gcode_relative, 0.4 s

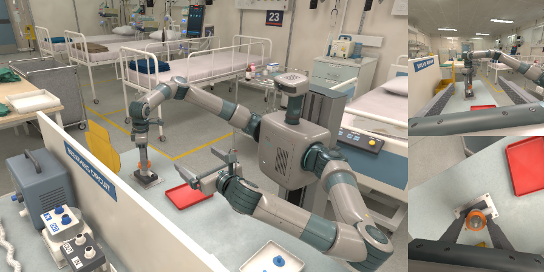R 663 -273 80, 0 -1 -100, 38 92 -1, 64. L 604 97 280, -1 -100 -7, -99 0 15, 128. Base. Camera 996 791 755, -47 -77 -44, -86 52 1

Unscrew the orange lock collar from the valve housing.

T1 G91 G1 X0.2 Y-0.5 Z0.2 A0.1 B-0.4 C-48.0 S63.7
